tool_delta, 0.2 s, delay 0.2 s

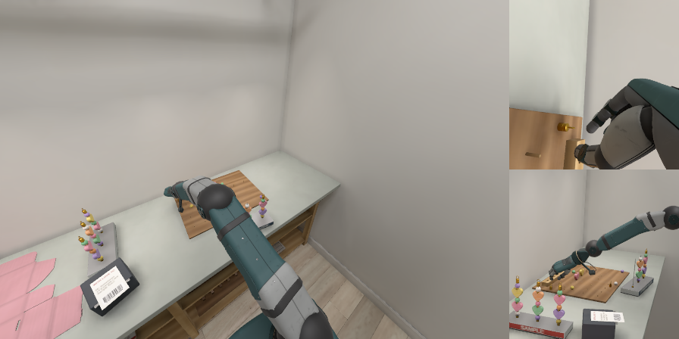R -417 651 686, 5 78 62, -98 -8 18, 9, tips 15 30 124, 16 65 126, 7 43 74. Base. Camera 717, 0 57 82, 100 0 0

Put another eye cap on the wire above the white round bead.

R502518508496493497499t500500500i500500500m500500500 B500500500
